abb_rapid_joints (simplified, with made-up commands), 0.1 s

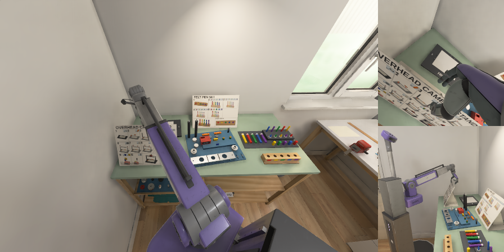R joints 16 104 140 -5 -94 30, 649 -168 1100, -30 32 -90, 61 -66 -44, 50, tips 15 15 122, 24 80 123, 6 80 123, -9 31 78, -19 32 70. Torso joints 683. Base. Head -49 44. Camera 11 109 1667, 48 -54 -69, -75 -66 0
MoveAbsJ [16.4,103.7,140.3,-5.4,-94.1,29.7], v10, fine, tool0;
g_MoveTo 49.9;
Set_thumb [14.9,15.2,121.8];
Set_index [23.8,80.1,123.1];
Set_middle [6.3,80.0,122.6];
Set_ring [-8.9,31.0,78.3];
Set_little [-18.5,32.1,70.4];
Set_torso [682.7];
Set_base [0.0,0.0,0.0];
Set_head [-48.5,43.5];

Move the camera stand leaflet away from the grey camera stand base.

MoveAbsJ [16.3,103.2,136.5,-5.5,-93.6,29.9], v200, fine, tool0;
g_MoveTo 49.8;
Set_thumb [15.1,15.0,121.8];
Set_ring [-9.0,30.8,77.4];
Set_little [-17.8,32.5,71.1];
Set_base [0.2,0.1,0.0];
